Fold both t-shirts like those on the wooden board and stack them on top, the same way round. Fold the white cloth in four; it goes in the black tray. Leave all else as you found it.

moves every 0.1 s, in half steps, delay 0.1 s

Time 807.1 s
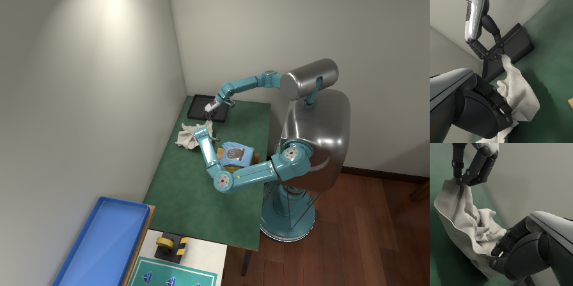C551 R478769510487599500407488465000t516541623i521556625m504555624e571729550 L468770466491599507510508401000t515458622i521444625m504445624e500732373

R503458497500494511500 L501456479504492510500
R503458497501496510500 L501456479506492508500
R501458496501496510500 L500456477506490508500
R501458493501494513500 L498456479504490510500
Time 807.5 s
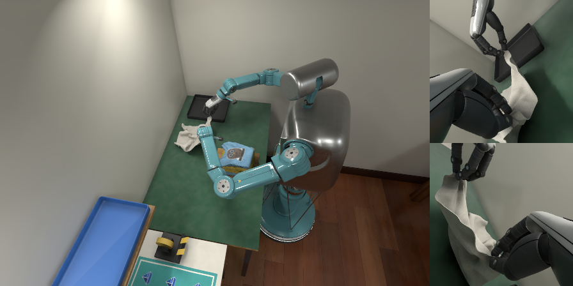C551 R478760510479598501410481462000t516541623i521556625m504555624e573727552 L468760462483598510515513402000t515458622i521444625m504445624e500730366

R501460496500494511500e507484510 L498458482503492508500
R501464496501496510500 L500464483503494506500
R500472497501498507500 L501472487503494506500
R501480499500498506500 L500480492
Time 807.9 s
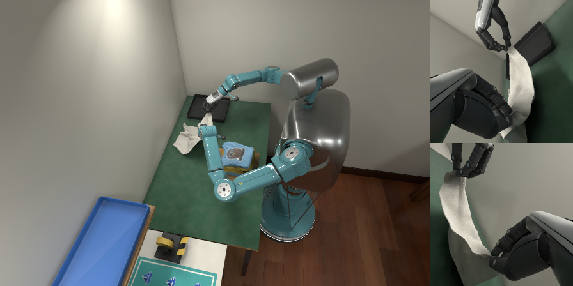C551 R478752509471596501413474459000t516541623i521556625m504555624e575724554 L468752458477597512520517404000t515458622i521444625m504445624e500727361

L499490496501498501500
R500496500
hold
hold
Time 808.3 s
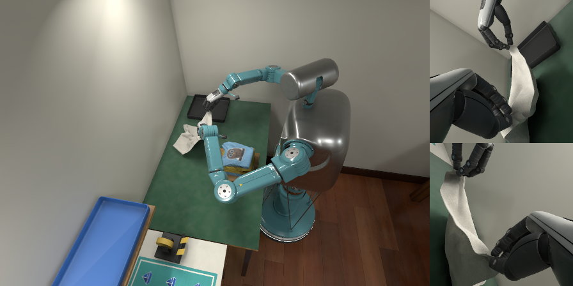C551 R478749509469595501414472458000t516541623i521556625m504555624e575724554 L468749457475596512522518404000t515458622i521444625m504445624e500727360

hold
hold
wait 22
R501490499503500503500 L501490496501498504500
R503480497503498506500 L501478493503496506500
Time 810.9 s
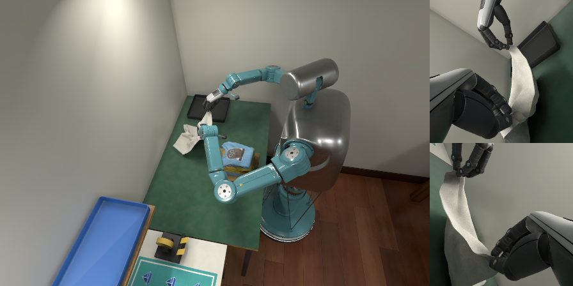C551 R478749508468595501414472458000t516541623i521556625m504555624e575724554 L468749457474596512522518404000t515458622i521444625m504445624e500727360

R503466497501498510500 L501466487504496510500
R503460497503498511500 L500460486506496511500
R504456496503496511500 L501456484506494511500
R506456494503496511500 L501454484506494511500
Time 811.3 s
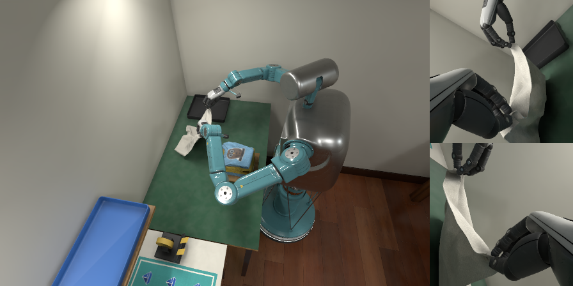C551 R478741508462592502417467456000t516541623i521556625m504555624e576722555 L468742454467593515524523406000t515458622i521444625m504445624e500725357

R506456494501496513500 L501456484504494513500
R504458496503498514500 L501456484504494513500
R501460496503498511500 L500460486506494511500
R501464496503498511500 L501464487506494508500
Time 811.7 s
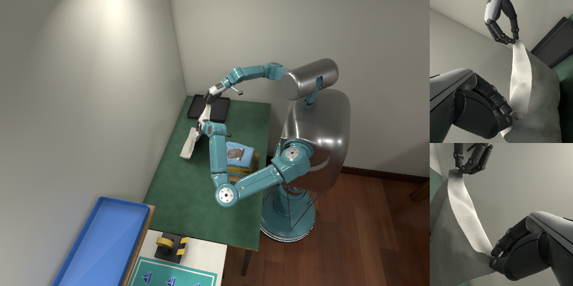C551 R479732507453588503421460453000t516542623i521556625m504555624e577720557 L468732451458589516526529408000t515458622i521444625m504445624e500723354

R501472496503498508500 L501472490504496507500
R503480497500498506500 L500480492503498506500
R501488499500498503500 L499490496
hold
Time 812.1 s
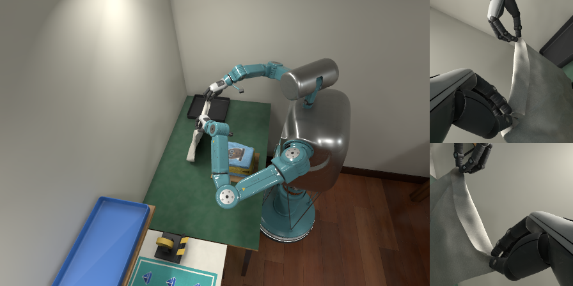C551 R479727506449586503424456452000t516542623i521556625m504555624e577719557 L467727449454587518527533409000t515458622i521444625m504445624e501721352

hold
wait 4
R500496500 L500494500
R501484501e501492496 L503482500e503488503
R503468500e501482490 L503468500500500503500e509478506
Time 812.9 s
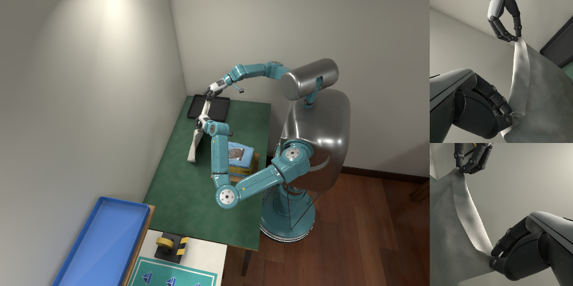C551 R479726506449586503424456451000t516542623i521556625m504555624e577719557 L467726449454587518526533409000t515458622i521444625m504445624e501721352

R503454500e503474486 L501454499e511470508
R501444499e498468484 L501446499e510464510
R500448500e500464486 L500448500e509462508
R500452500e501464487 L500454500e509462508
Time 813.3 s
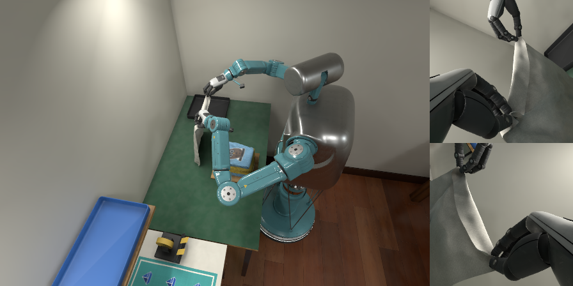C551 R479717506448586503424456451000t516542623i521556625m504555624e577713555 L468717449453586518526533409000t515458622i521444625m504445624e502715354

R500458500e503464489 L500458500e509462506
R500460500e504464490 L500458500e510462504
R499458499e503464489 L500458500e509462506
R499460501e503466489 L500460500e509464506
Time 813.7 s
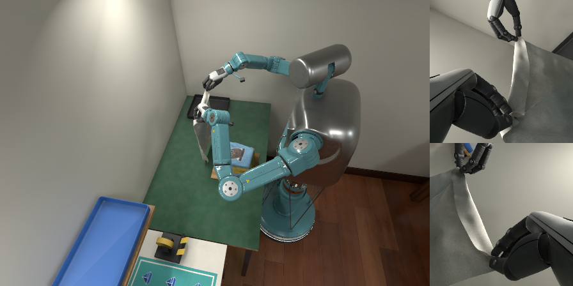C551 R479707506449586503424456451000t516542623i521556625m504555624e578706552 L468707449453586518526533409000t515458622i521444625m504445624e504707355

R499460501e503468489 L497460500e509464506
R499466501e503470489 L499464501e509466506
R499474499e504474487 L499474501e510472504
R500490500e503490491 Le509488503
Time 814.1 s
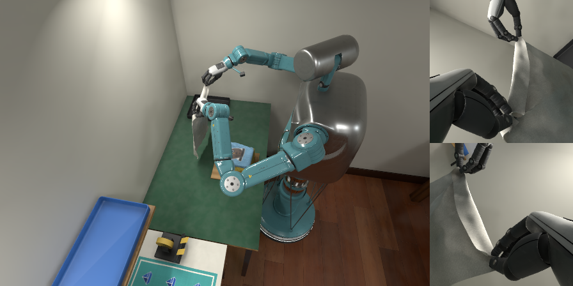C551 R479699506449586503424456451000t516542623i521556625m504555624e578699550 L468699449453586518526533409000t515458622i521444625m504445624e506699356

Re500502494
R499502501
hold
hold
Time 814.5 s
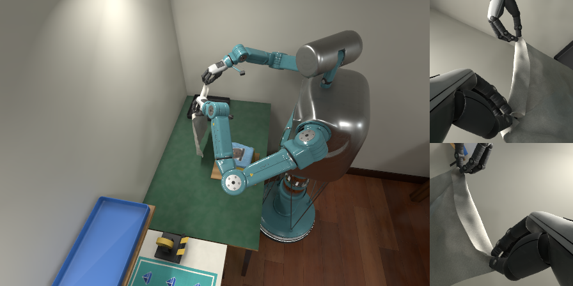C551 R479698506449586503424456451000t516542623i521556625m504555624e579698549 L467698449453586518526533409000t515458622i521444625m504445624e507698356

hold
L500498500499500499500
hold
L500500500
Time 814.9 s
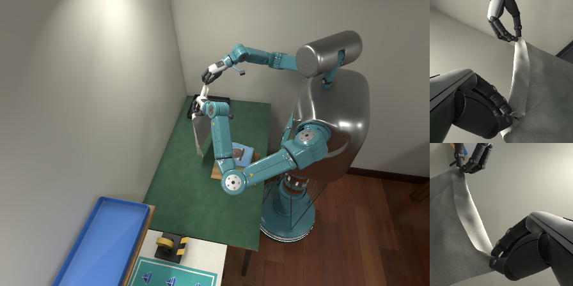C551 R479698506449586503424456451000t516542623i521556625m504555624e578698549 L467698449453587517526532409000t515458622i521444625m504445624e507698356

hold
hold
hold
hold
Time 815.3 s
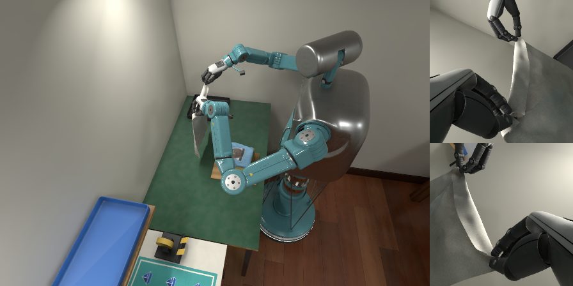C551 R479698506449586503424456451000t516542623i521556625m504555624e578698549 L467698449453587517526532409000t515458622i521444625m504445624e507698356

hold
hold
hold
hold
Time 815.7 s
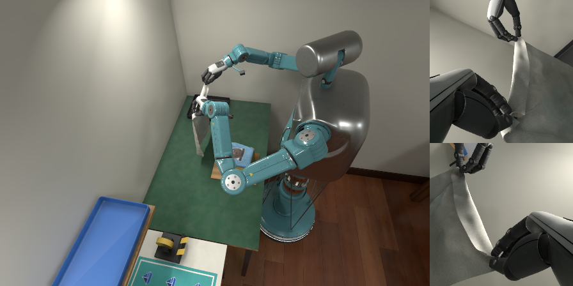C551 R479698506449586503424456451000t516542623i521556625m504555624e578698549 L467698449453587517526532409000t515458622i521444625m504445624e507698356

hold
hold
hold
hold
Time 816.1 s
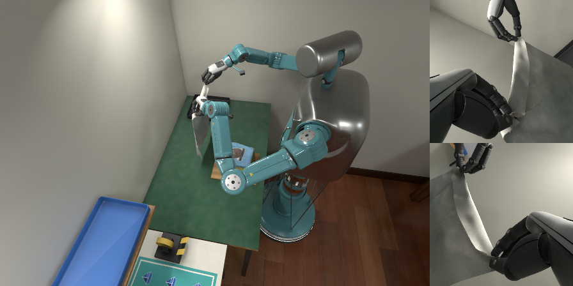C551 R479698506449586503424456451000t516542623i521556625m504555624e578698549 L467698449453587517526532409000t515458622i521444625m504445624e507698356

hold
hold
hold
hold
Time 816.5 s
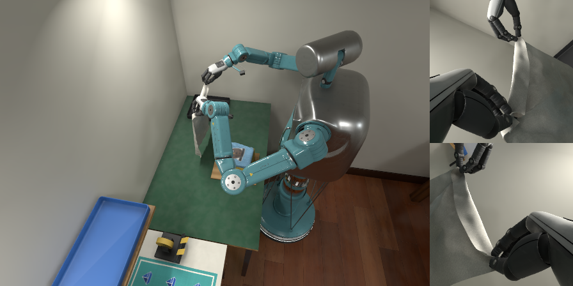C551 R479698506449586503424456451000t516542623i521556625m504555624e578698549 L467698449453587517526532409000t515458622i521444625m504445624e507698356

hold
hold
hold
hold
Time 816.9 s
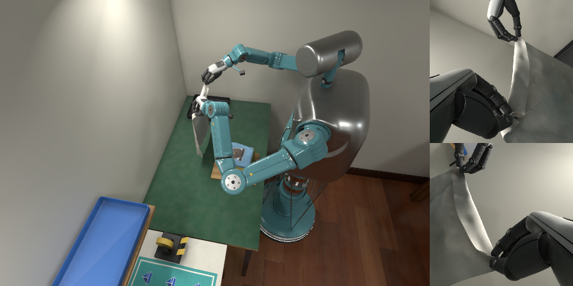C551 R479698506449586503424456451000t516542623i521556625m504555624e578698549 L467698449453587517526532409000t515458622i521444625m504445624e507698356

hold
hold
hold
hold
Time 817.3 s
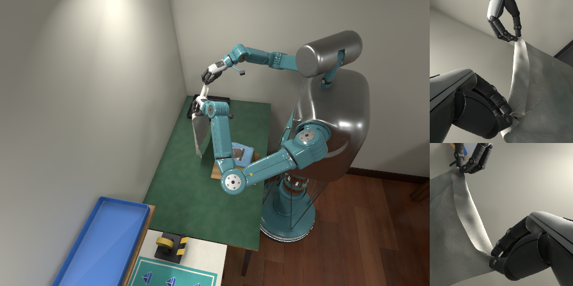C551 R479698506449586503424456451000t516542623i521556625m504555624e578698549 L467698449453587517526532409000t515458622i521444625m504445624e507698356

hold
hold
hold
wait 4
B498506502
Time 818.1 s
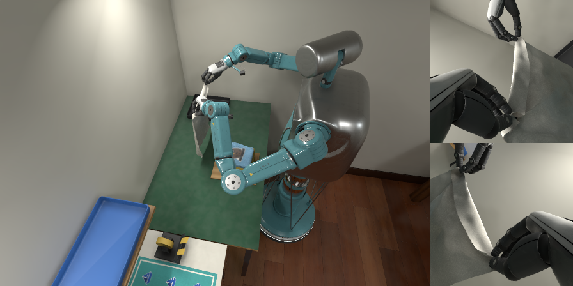C551 R479698506449586503424456451000t516542623i521556625m504555624e578698549 L467698449453587517526532409000t515458622i521444625m504445624e507698356

B494515505
B490526509
B486537513
B482545516
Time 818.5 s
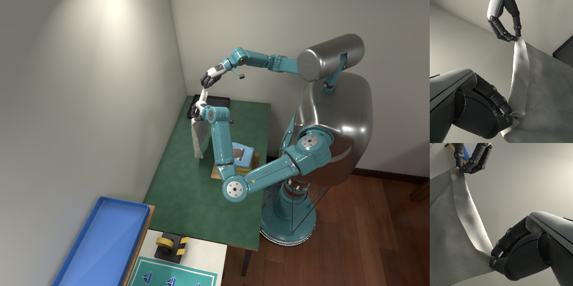C551 R478698496448586502425456450000t516542623i521556625m504555624e577698542 L467698438453587516528532409000t515458622i521444625m504445624e508698349

B479552517
B477556519
B476559520
B476560521
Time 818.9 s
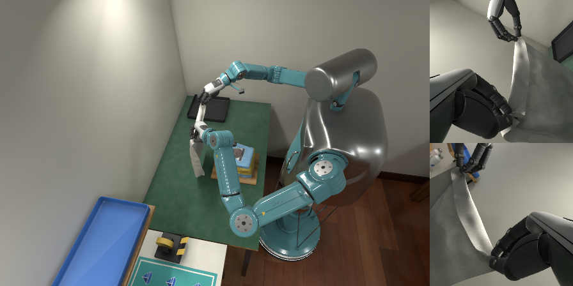C551 R475698463449586499428456446000t516542623i521556625m504555624e572698516 L468698405452587514533532411000t515458622i521444625m504445624e513698320

B477558520
B478555519
B480550518
B483543515
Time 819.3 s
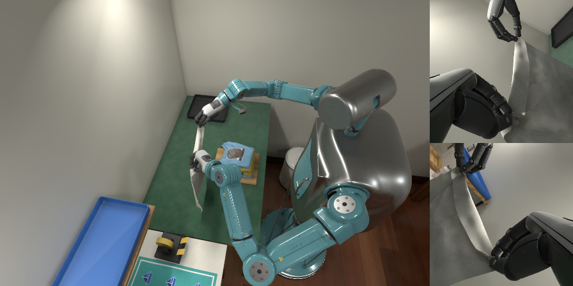C551 R474698427449586496432456441000t516542623i521556625m504555624e567698486 L470698368452587511538532413000t515458622i521444625m504445624e521698286

B487534512
B491524508
B494514505
hold
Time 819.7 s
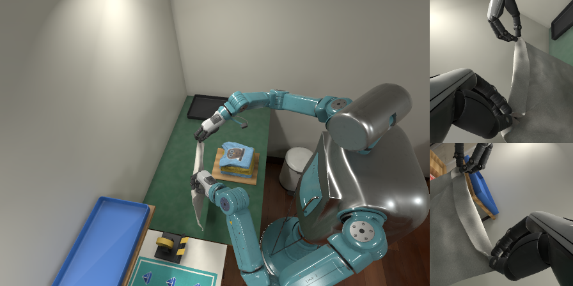C551 R474698407449586495434457439000t516542623i521556625m504555624e565698467 L473698349451587509541532415000t515458622i521444625m504445624e527698266

hold
hold
hold
hold
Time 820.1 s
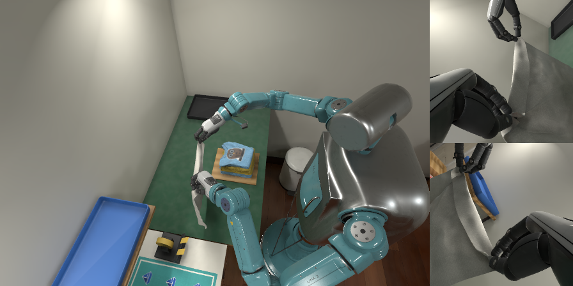C551 R475698408449586494434456439000t516542623i521556625m504555624e565698466 L473698349451587509541532415000t515458622i521444625m504445624e528698264

hold
hold
hold
hold
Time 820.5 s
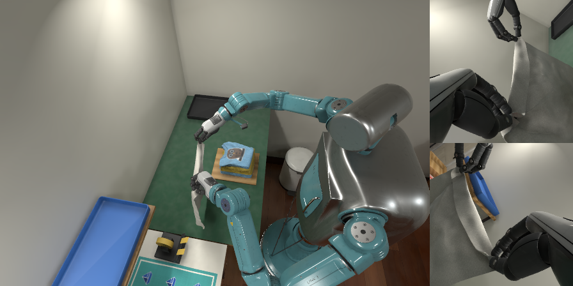C551 R475698407449586494434456439000t516542623i521556625m504555624e565698466 L473698349451587509541532415000t515458622i521444625m504445624e528698264

hold
hold
hold
hold
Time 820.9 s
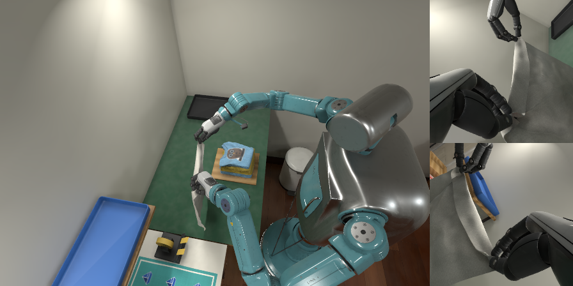C551 R475698407449586494434456439000t516542623i521556625m504555624e565698466 L473698349451587509541532415000t515458622i521444625m504445624e528698264

hold
hold
hold
hold
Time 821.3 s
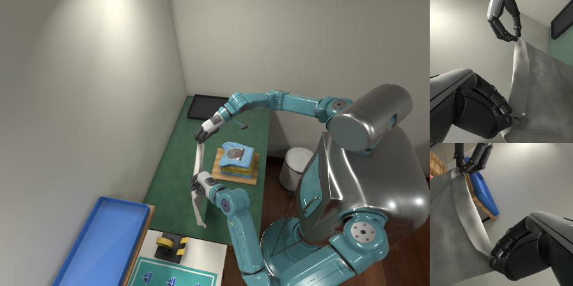C551 R475698407449586494434456439000t516542623i521556625m504555624e565698466 L473698349451587509541532415000t515458622i521444625m504445624e528698264

hold
hold
hold
hold
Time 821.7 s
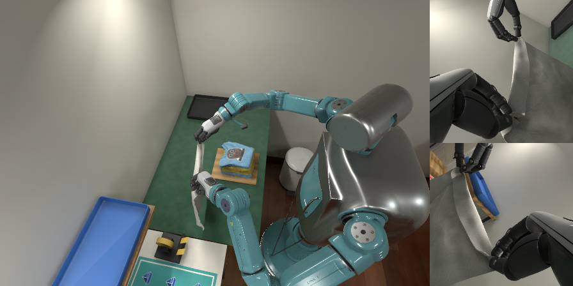C551 R475698407449586494434456439000t516542623i521556625m504555624e565698466 L473698349451587509541532415000t515458622i521444625m504445624e528698264

hold
hold
hold
hold
hold
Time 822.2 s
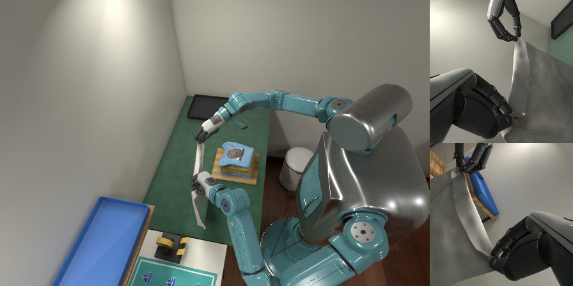C551 R475698407449586494434456439000t516542623i521556625m504555624e565698466 L473698349451587509541532415000t515458622i521444625m504445624e528698264

hold
hold
hold
R503500500
R510500499500502497500 L504500499500502497500
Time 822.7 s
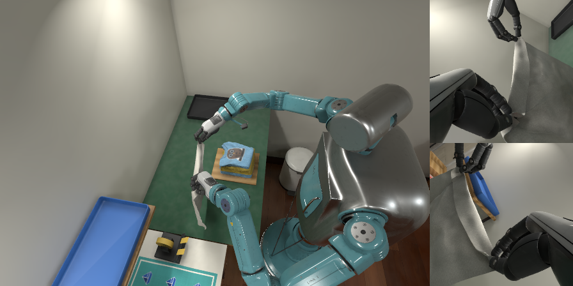C551 R475698407449586494434456439000t516542623i521556625m504555624e565698466 L473698349451587509541532415000t515458622i521444625m504445624e528698264

R523500497500504494500 L511500497499504496500
R535500496500504492500 L518500496497506492500
R544502496503506489500 L524500496497508489500
R548502494501506487500 L527502496497510489500
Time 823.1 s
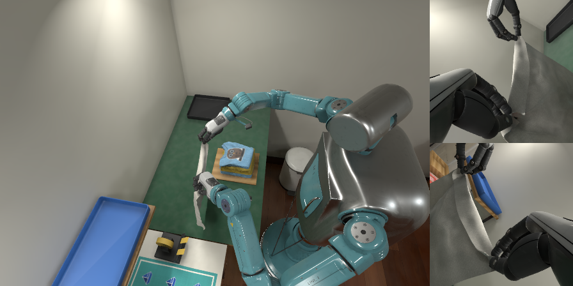C551 R480698407453588496430460441000t516542623i521556625m504555624e567698467 L476698348455589510540529413000t515458622i521444625m504445624e528697264

R549504493501506487500 L527504496497510489500
R548504494501506487500 L528506494497508489500
R547506493501508487500 L531506494499508487500
R547506493501508487500 L534506494499510487500
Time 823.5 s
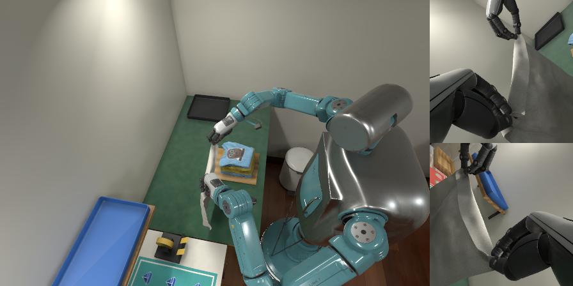C551 R491699406460592499424467444000t516542623i521556625m504555624e569697469 L482699347463592511536525410000t515458622i521444625m504445624e528696262

R547506493501506487500 L534508494497510489500
R547506493501502487500 L535508493497506489500
R547508493499500487500 L537508494497504489500
R544512493499498487500 L538510493497502489500
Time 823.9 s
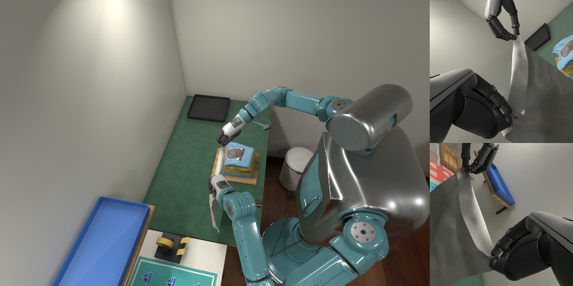C551 R501700404468595501420474446000t516542623i521556625m504555624e570696470 L490701346472595511533521408000t515458622i521444625m504445624e530696260

R544514493499498487500 L541514493497502489500
R544516493499498487500 L544516493499502487500
R544516493499498487500 L545518494499504487500
R541518493499498487500 L544518493497502489500
